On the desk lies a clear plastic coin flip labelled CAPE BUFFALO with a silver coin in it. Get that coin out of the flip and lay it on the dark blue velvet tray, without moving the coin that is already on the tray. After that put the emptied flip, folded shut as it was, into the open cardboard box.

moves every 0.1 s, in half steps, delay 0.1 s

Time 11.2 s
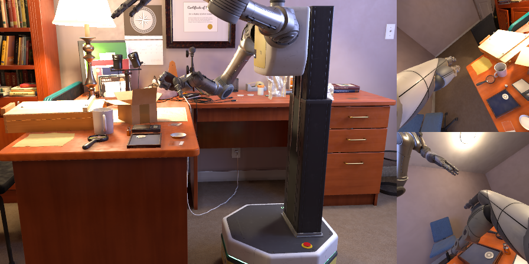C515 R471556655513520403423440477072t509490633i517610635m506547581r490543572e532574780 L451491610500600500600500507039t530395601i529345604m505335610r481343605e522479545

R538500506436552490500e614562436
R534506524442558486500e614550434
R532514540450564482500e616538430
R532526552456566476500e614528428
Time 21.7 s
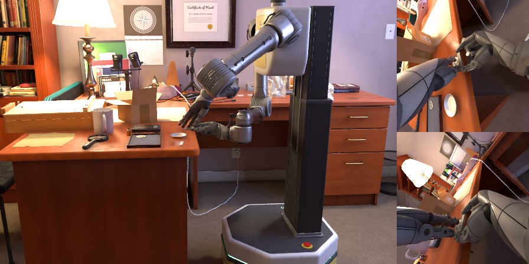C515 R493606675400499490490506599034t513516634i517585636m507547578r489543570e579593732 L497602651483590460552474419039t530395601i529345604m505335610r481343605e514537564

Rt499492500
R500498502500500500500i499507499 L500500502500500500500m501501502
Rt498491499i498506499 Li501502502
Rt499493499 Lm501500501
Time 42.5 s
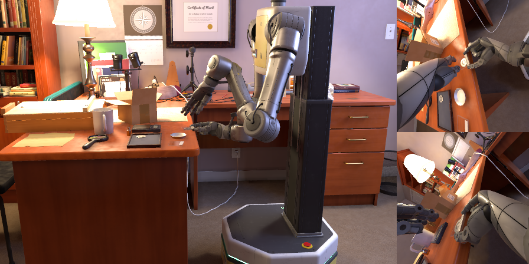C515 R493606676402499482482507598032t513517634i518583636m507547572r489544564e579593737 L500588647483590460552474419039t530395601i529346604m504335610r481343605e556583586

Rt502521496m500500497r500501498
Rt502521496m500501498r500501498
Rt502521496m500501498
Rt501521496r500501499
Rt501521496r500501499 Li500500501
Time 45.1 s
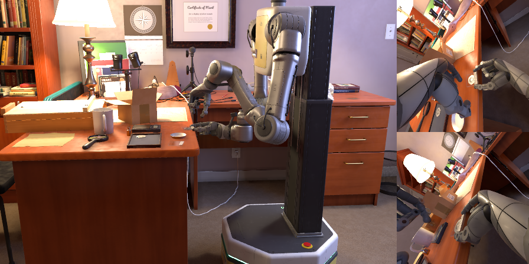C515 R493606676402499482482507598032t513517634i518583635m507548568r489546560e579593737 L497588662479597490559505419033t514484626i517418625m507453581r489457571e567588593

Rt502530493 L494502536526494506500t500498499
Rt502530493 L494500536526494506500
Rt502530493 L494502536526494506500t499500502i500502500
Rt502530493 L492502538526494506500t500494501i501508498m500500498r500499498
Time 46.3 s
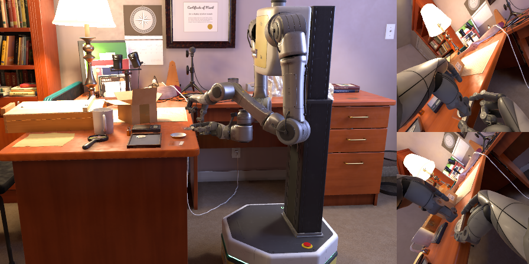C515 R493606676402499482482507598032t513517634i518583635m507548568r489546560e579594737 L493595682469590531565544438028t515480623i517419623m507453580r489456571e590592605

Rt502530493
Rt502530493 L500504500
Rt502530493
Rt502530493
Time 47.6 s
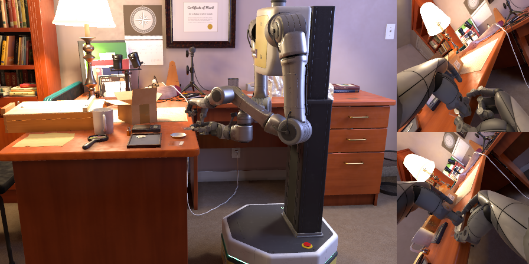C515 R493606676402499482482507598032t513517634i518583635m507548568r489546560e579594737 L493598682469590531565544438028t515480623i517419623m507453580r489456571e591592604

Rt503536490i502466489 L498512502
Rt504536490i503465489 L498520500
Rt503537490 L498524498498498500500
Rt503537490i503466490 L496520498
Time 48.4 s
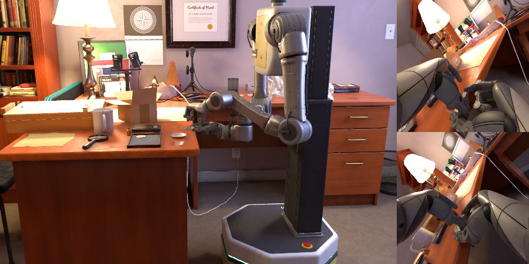C515 R493606676402499482482507598032t513517634i517582635m507548568r489546560e579594737 L491604682469590530565543438028t515480623i517419623m507453580r489456571e591592604

Rt503537490 L496500500
Rt503537490 Lt500499499
Rt503537490
Rt503537490 Lt500498500
Rt503537490 L498498500
Rt503537490 L498494500
Rt503537490 L498490500
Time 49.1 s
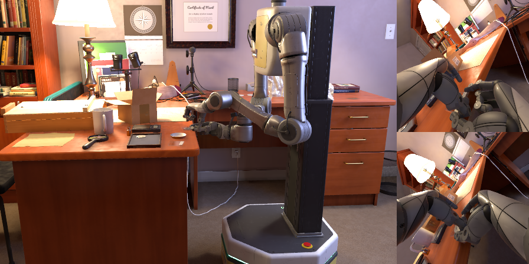C515 R493606676402499482482506598032t513517634i517582635m507548568r489546560e579594737 L491604682469590530566543438028t515480622i517419623m507453580r489456571e591592604

Rt503537490 L498488500t500498500
Rt502537490 L496486500
Rt502536490 L496484500t501496499
Rt502536490 L496484500
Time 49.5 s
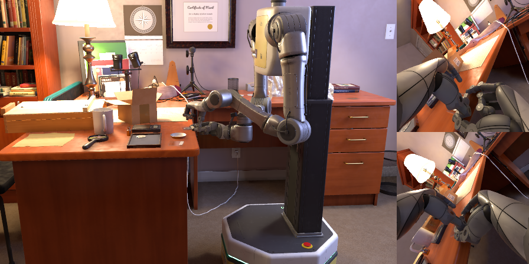C515 R493606676402499482482506598030t513518634i517581635m507548568r489546560e579594737 L490602682469590530566543438029t514481623i517419623m507453580r489456571e590592604

Rt502536490 L494484500
Rt502536490 L494488500
Rt502536490 L494490500
Rt502536490 L492490500
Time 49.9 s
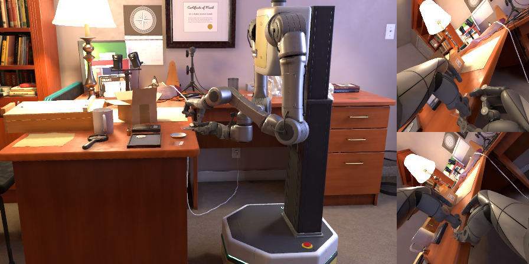C515 R493606676402499482482506598031t513518634i517582635m507548568r489546560e579594737 L489599681469590530565543438027t515479622i517419623m507453580r489456571e588592604

Rt502536490 L492490500
Rt502536490 L494494500
Rt502536490 L496498500
Rt502536490
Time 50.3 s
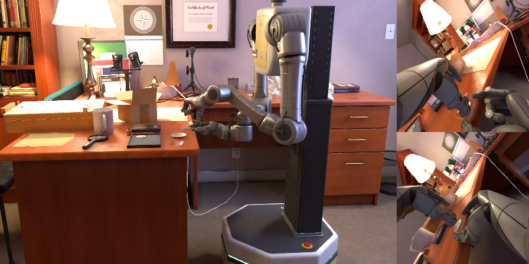C515 R493606676402499482482506598032t513517634i517582635m507548568r489546560e579594737 L488597681469590529565543438026t515479622i517419623m507453580r489456571e586592604

Rt502536490 Lt500499500
Rt502536490
Rt501532492i503470492 L494498500t500500501
Rt500528493i502473493 L486492498
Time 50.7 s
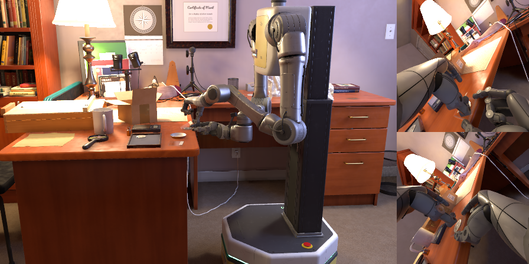C515 R493606676402499482482506598032t513517634i517582635m507548568r489546560e579594737 L488597681469590529565543438026t515478621i517419623m507453580r489456571e586592604

Rt500526494i502475494 L476488496
Rt500524495i502477495 L468490494t500501501
Rt500523495i502478495 L462490494
Rt499522496i501479496 L462488494t500501500
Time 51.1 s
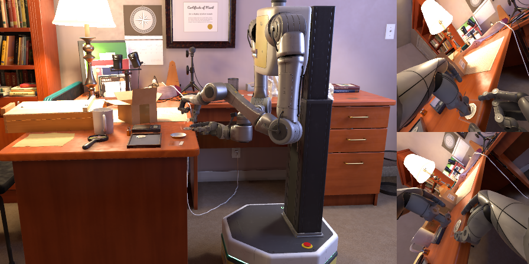C515 R493606676402499482482507598032t513517634i518583636m507548568r489546560e579594737 L484595680469590529566543438026t515479622i517419623m507453580r489456571e581592603

Rt499521496 L458492492
Rt499520497i500480496 L456496492e458494496
Rt499520497 L454504490500500500500e462494496
Rt499520497 L456512492e466494496
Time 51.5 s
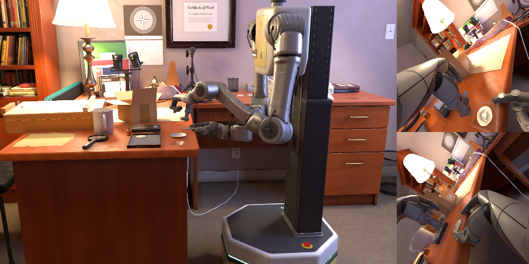C515 R493606676402499482482507598032t513517634i518583636m507548568r489546560e579594737 L474593679469590530565543438027t515479622i517419623m507453580r489456571e571591602

Rt499520496 L458520492e472494496
Rt499520496i501481496 L464526494
Rt499520496 L474528496
Rt501520497 L484526496
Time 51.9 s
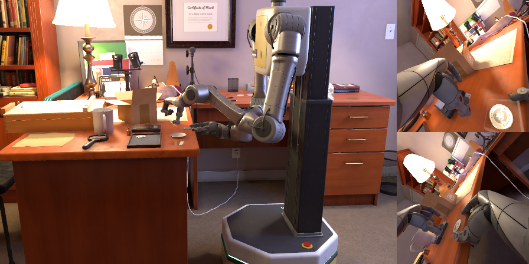C515 R493606676402499482482507598032t513517634i518583636m507548568r489546560e579594737 L466597677469590530565543438027t515479622i517419623m507453580r489456571e565590600

Rt501520497i500481496 L490522498
Rt501520497 L496518500
Rt501520497 L498510502
Rt501520497 L500504502
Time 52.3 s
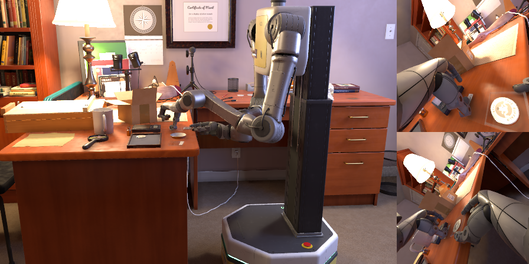C515 R493606676402499482482507598032t513517634i518583636m507548568r489546560e579594737 L462603676469590530565543438027t515479622i517419623m507453580r489456571e564590600

Rt501520497 L500492500
Rt502520497 L498476500
Rt502520497 L494454496
Rt502520497 L490432490
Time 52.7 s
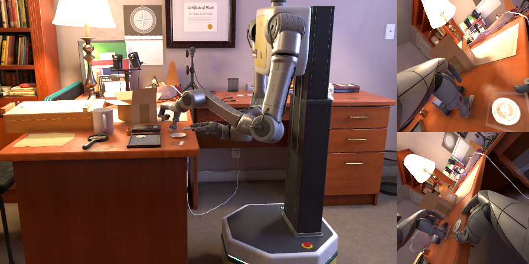C515 R493606676402499482482507598032t513517634i518583636m507548568r489546560e579594737 L462602676469590530565543438027t515479622i517419623m507453580r489456571e563589600

Rt502520497 L490438490
Rt502520497 L496468496
Rt502520497 L500492500
Rt502520497
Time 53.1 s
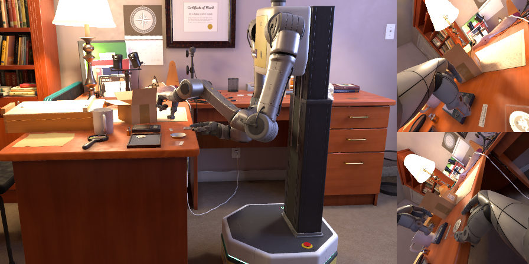C515 R493606676402499482482507598032t513517634i518583636m507548568r489546560e579594737 L460590674469590530565543438027t515479622i517419623m507453580r489456571e558588598

Rt502520497
R504506502t502520497 L500484502t500497500i500503500
R506498502t502520497e498500506 L496456500t501495500i501505500
R514496504t501519497e500500508 L494436500
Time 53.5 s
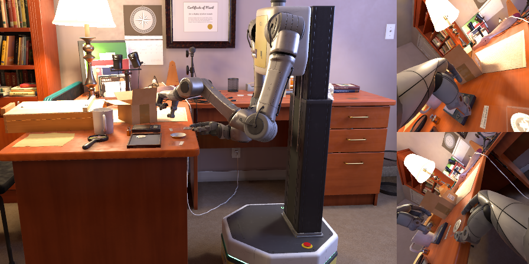C515 R493606676402500482482506598032t513517634i517583636m507548568r489546560e579594737 L460587674469590530565543438025t515478622i517421623m507453580r489456571e557588598

R522496504t501520497 L496430500t501495500i501505501
R524498502t502520497 L500444502t501496500i500504501
R522498502t501520497 L502472502t501495500i500505500
R516500502t501520497 Lt501495500i501506500
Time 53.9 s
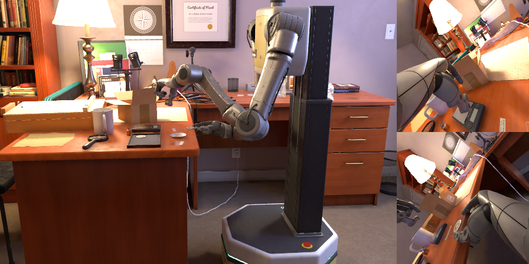C515 R497606676402500482482506598033t513517634i516583635m507548568r489546560e581594738 L459575674469590530565543438016t516472622i518426624m507453580r489456571e550585598

Rt501520497 Lt501495500i501506500
Rt501520497 Lt501495500i501505500
Rt501520497 Lt501495500i500506500
Rt501520497 Lt501495500i500506500
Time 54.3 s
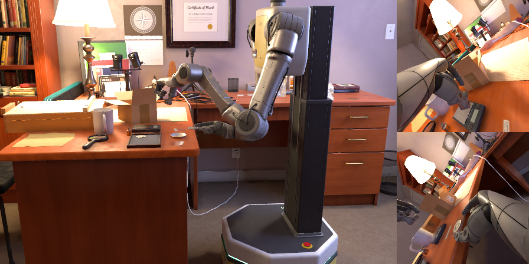C515 R498606676402500482482506598033t513517634i516583635m507548568r489546560e582593739 L459575674469590530565543438007t517466622i519433624m507453580r489456571e549585598

Rt501520497 Lt501495500i500506500
Rt500520497 Lt501495500i501506499
Rt500520497 Lt501495500i501506499
Rt500520497 L504498500t501495500i501506500
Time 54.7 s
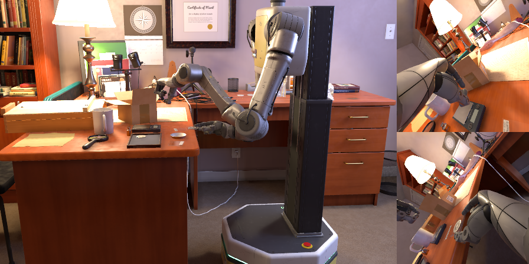C515 R498606676402500482482505598033t513517634i516583635m507548568r489546560e582593739 L459575674469590530565543438000t518460622i519440624m507453580r489456571e549585598

Rt500520497 Lt501495500i500504500
Rt500520497 Lt500498499i500502499
Rt500520497 Lt501496499i501504498m500500498r500500498
Rt500515498i502486498 Li501504498m500500497r500500497
Rt500505500i501495500 Lm500500496r500500497
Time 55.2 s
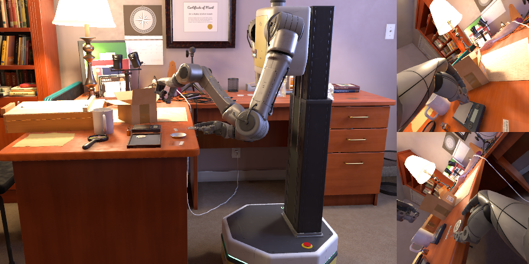C515 R498606676402500482482505598033t513517634i516583635m507548568r489546560e582593739 L459575674469590530565543438000t518457622i520443624m507453580r489456571e549585598

Rt500499500i500501500 Lm500500497r500500497
Lm500500497r500499497
Ri499501500
Rt500499500 Lm500500498
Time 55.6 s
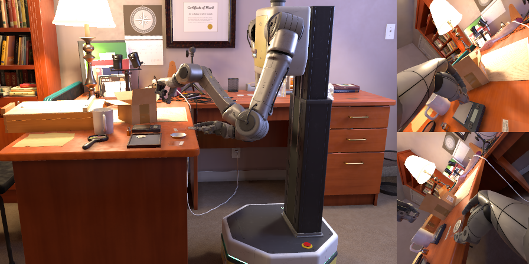C515 R498606676402500482482506598035t513515634i516585636m507548568r489546560e582593739 L459575674469590530565543438000t519456623i520444624m507453575r489456567e549585598

Rt500497500i500503500 Li500503498
Rt499496500i500504500
Rt499498500m500500501r500499501
Rm500499506r500498505 Lt501498499
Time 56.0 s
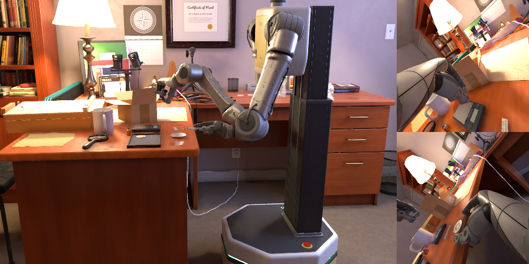C515 R498606676402500482482506598040t512512634i516588636m507548568r489546560e582593739 L459575674469590530565543438000t519456623i520444624m507453574r489455566e549585598

Rt500501500m500498508r500497507 Li501502499
R502502500m500498508r500498507
Rm500500506r500499506
R502502500m500501504r500500504
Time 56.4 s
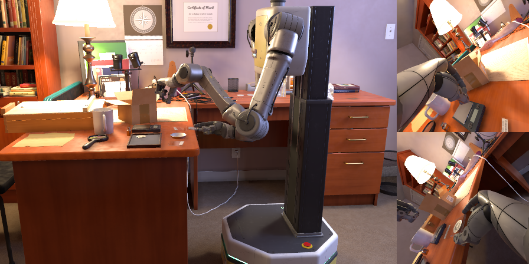C515 R498606676402500482482505598039t512512634i516589636m507546577r489543568e582593738 L459575674469590530565543438000t519456622i520443624m507453574r489455566e549585598

R500504502i500499500
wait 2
Ri498500500
R502500500i498500499
Rt500499500i498499500m500500501r500500501
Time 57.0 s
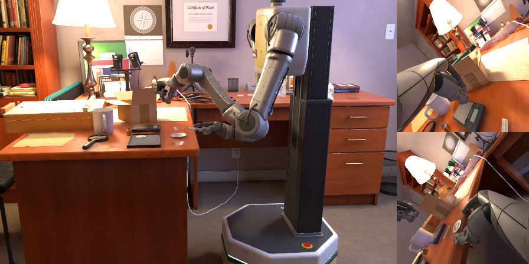C515 R498606676402500482482505598040t512512634i517589635m507547579r489543571e582593738 L459575674469590530565543438000t519456622i520443624m507453574r489455566e549585598

R502502500t500502500i498496500
R502504500i499495500
hold
Rt500502500
hold
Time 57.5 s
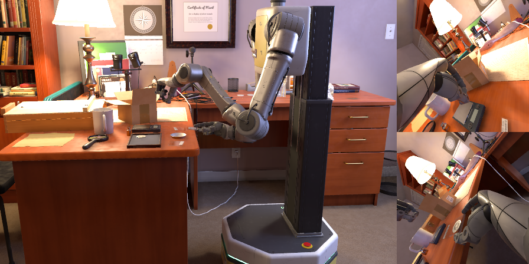C515 R498607676402500483483505598038t512514634i518588636m507547580r489543572e582593738 L459575674469590530565543438000t519456622i520443624m507453574r489455566e549585598

Rt500502500
Ri498496500 Lt500498499
Rt500502500
hold
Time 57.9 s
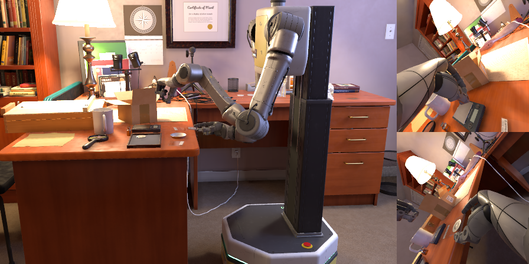C515 R498607676402500483483505598036t513515634i518588636m507547580r489543572e582593738 L459575674469590530565543438000t519456622i520443624m507453574r489455566e549585598

Rt500502500
Rt500503500i498496499
Rt500500499i498498499
R500500500t500506499i499492499m500500498r500500498
R502498500t500511498i499487498m500500496r500500497
Rt500508499i499490499r500500497
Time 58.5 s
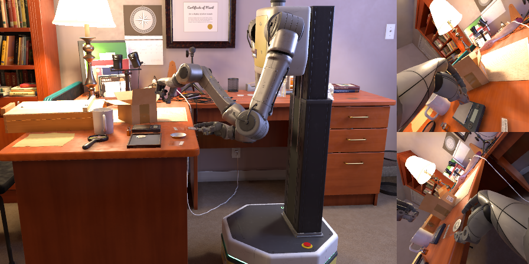C515 R498607676402500483483505598034t513517634i518588636m507547580r489543572e582593738 L459575674469590530565543438000t519456622i520443624m507453574r489455566e549585598

Rt500506499i499492499m500500497r500500497
R504500500498504500500t500504500i499495500m500500497r500500497
R506500498498508500500t500503500i499496500m500500497r500500497
R506500498500512500500t499502500i499498500m500500497r500501498 Li500502499
